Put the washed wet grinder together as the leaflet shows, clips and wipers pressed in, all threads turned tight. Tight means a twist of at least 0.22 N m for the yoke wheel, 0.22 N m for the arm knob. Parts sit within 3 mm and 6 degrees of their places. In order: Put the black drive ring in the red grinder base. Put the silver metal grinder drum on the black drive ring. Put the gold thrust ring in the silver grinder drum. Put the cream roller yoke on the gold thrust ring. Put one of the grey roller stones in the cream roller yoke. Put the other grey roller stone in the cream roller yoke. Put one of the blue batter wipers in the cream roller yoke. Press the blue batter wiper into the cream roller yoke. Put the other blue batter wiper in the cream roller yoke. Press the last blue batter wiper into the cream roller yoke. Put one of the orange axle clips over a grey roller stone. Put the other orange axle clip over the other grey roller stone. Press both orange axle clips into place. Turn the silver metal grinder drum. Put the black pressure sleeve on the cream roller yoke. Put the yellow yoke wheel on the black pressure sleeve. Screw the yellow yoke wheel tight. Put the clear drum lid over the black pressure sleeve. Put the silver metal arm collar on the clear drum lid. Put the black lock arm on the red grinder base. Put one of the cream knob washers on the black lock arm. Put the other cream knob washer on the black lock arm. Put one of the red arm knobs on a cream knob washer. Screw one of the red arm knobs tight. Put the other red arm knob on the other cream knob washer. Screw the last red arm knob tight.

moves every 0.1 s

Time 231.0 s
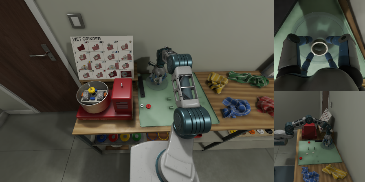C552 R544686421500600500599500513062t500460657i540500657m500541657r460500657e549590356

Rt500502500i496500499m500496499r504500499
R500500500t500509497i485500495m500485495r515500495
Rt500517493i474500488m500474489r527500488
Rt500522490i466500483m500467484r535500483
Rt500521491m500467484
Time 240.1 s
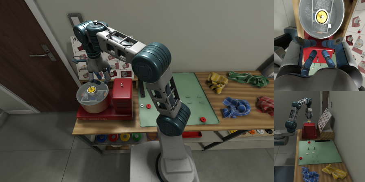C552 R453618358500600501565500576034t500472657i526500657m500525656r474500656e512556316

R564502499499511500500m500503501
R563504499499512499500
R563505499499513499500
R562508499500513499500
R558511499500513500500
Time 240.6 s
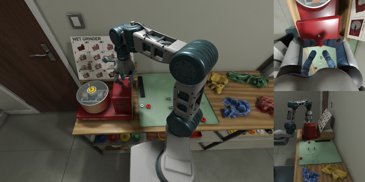C552 R486621357500600501580500560037t500472657i528500657m500528657r472500657e538549307

R549515500499511500500
R538517500499509500500
R527521500499505501500
R519526499500501503500
R515536500500497507500
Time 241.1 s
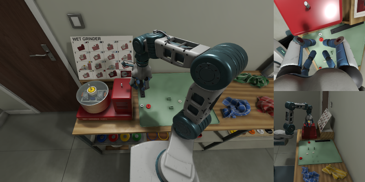C552 R505631357497600500587502549037t500472657i528500657m500528657r472500657e549548302

R512545500500493510500
R509554500501490513500
R506560500502488515500
R504558500502488514500
R503553500502489513500e503515530
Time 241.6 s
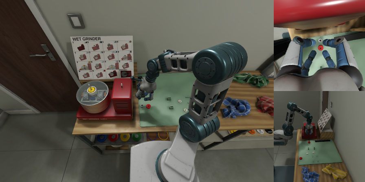C552 R508659357477597499575519563037t500472657i528500657m500528657r471500657e552551309

R501546500502493509500e501516527
R501539500502497505500
R499528500
R499519500
R500509500
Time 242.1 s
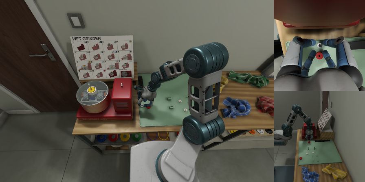C552 R508676357469595499569524568037t500472657i528500657m500528657r471500657e551557320

R500504501
hold
hold
hold
hold
hold
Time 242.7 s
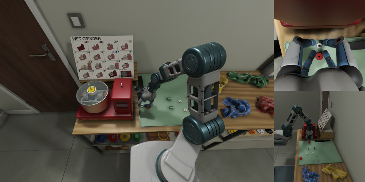C552 R508677357468595499569523568037t500472657i528500657m500528657r471500657e550558321

R500508500
R500515500
R500518500
R500517500
R500515500500499500500
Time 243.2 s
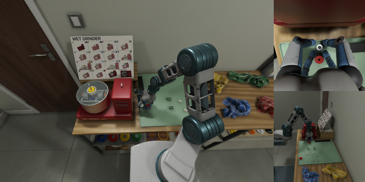C552 R508685357469595499569523568037t500472657i528500657m500528657r471500657e548561326

R500511500t500506500i494500500m500495500r505500500
R500507500t500512500i488500500m500489500r511500500
Rt500511500m500489500r512500500
Rt500506498i491500497m500492497r509500497
Rt500512493i481500489m500482490r518500490
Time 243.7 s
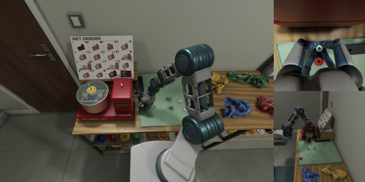C552 R508687357469595499569523569019t500482657i519500657m500519657r481500657e547563328

Rt500515491i477500486m500477486r522500486
Rt500511494i482500490m500481490r518500490
Rt500512493i480500488m500478487r520500488
Rt500513493i479500488m500477487r521500488
hold
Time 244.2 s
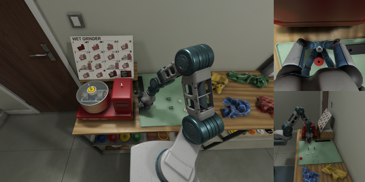C552 R508687357469595499569523569016t500483656i517500656m500518656r482500656e547563328

hold
hold
R500492500
R500482500
R500470500
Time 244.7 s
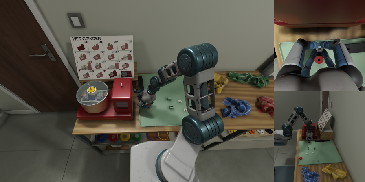C552 R508683357468595499569523569016t500483656i517500656m500518656r482500656e548561326

R500463500
R499462500500501500500t500513493i478500487m500475485r523500486
R499465500499504500500t500515492i475500484m500472482r526500483
R498468500498511499500t500517490i472500481m500469479r529500480
R498468500497519499500t500518489i470500480m500468478r531500479
